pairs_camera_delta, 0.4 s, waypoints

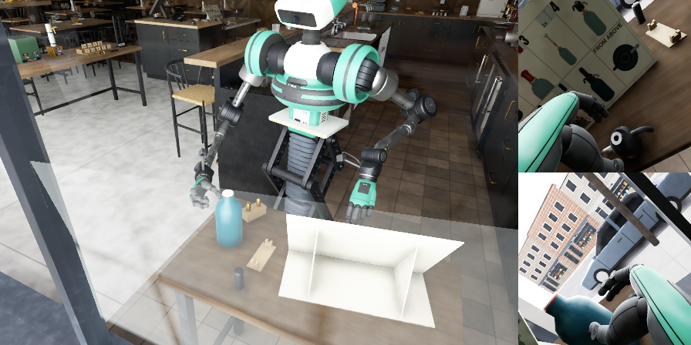R -159 92 1150, 69 39 -61, -72 34 -60, 40, tips 15 19 124, 24 74 125, 6 74 125, -10 40 66, -21 39 59. L 315 155 1133, -2 85 52, 42 -46 78, 64, tips 15 -7 124, 24 -86 125, 6 -86 125, -10 -41 66, -21 -39 60. Base. Camera 802, 2 -86 -52

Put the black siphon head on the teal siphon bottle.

R: position x=+0 y=+0 z=+0 rotation rx=+0.1 ry=+0.0 rz=+0.0 thumb thumb_x=+0 thumb_y=+0 thumb_z=+0 index index_x=+0 index_y=+0 index_z=+0 middle middle_x=+0 middle_y=-1 middle_z=+0 ring ring_x=+0 ring_y=+0 ring_z=+0 little little_x=+1 little_y=+0 little_z=-1 | L: position x=-4 y=+47 z=+27 rotation rx=-0.5 ry=+0.5 rz=+0.1 grip=-1 thumb thumb_x=+0 thumb_y=-2 thumb_z=+0 index index_x=+0 index_y=+1 index_z=+0 middle middle_x=+0 middle_y=+1 middle_z=+0 little little_x=-1 little_y=+0 little_z=-1 | base forward=+0 left=+0 turn_left=+0.0
